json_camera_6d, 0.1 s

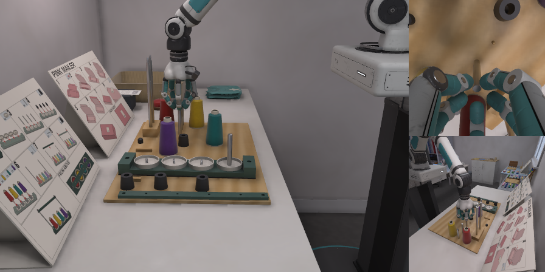R -84 -107 1297, -1 94 35, -95 -12 29, 24, tips 0 -20 146, 19 -6 147, 12 16 146, -12 16 146, -19 -6 147. Base. Camera 471, 1 -94 -35
{"arm": {"position": [-0.084, -0.107, 1.297], "rotation": [-0.315, 0.327, -0.891, -0.949, -0.115, 0.294], "gripper": 0.024, "thumb": [0.000, -0.020, 0.146], "index": [0.019, -0.006, 0.147], "middle": [0.012, 0.016, 0.146], "ring": [-0.012, 0.016, 0.146], "little": [-0.019, -0.006, 0.147]}, "base": [0.000, 0.000, 0.000]}

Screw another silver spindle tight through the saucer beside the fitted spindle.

{"arm": {"position": [-0.085, -0.093, 1.302], "rotation": [-0.315, 0.326, -0.891, -0.949, -0.115, 0.293], "gripper": 0.024, "thumb": [0.000, -0.020, 0.146], "index": [0.019, -0.007, 0.147], "middle": [0.012, 0.016, 0.146], "ring": [-0.011, 0.016, 0.146], "little": [-0.020, -0.006, 0.147]}, "base": [0.000, 0.000, 0.000]}
